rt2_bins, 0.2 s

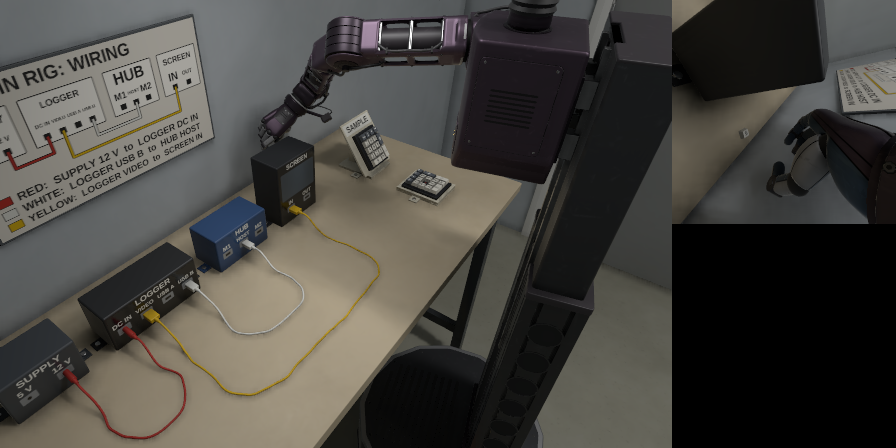R 621 -183 108, 53 -10 -84, 18 98 0, 16, tips 14 19 90, 14 59 92, 6 37 63, -8 34 55, -18 33 50. Base. Camera 42 774 730, 29 -72 -63, -93 -38 0

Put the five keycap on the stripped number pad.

0 135 143 110 128 128 129 204 128 128 128 128 128 128 128 128 128 128 128 128 128 128 128 128 128 128
